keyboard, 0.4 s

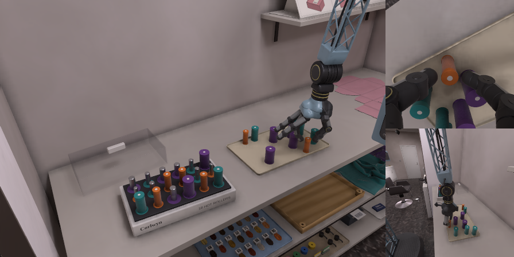R 434 675 1008, -7 100 1, -100 -7 6, 34, tips 0 -30 175, 30 124 157, 0 27 178, -30 123 159. Camera 750, -3 52 86, 100 5 0

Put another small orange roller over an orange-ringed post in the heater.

> f6 x12 thumb 0 6 0 middle 0 -7 0
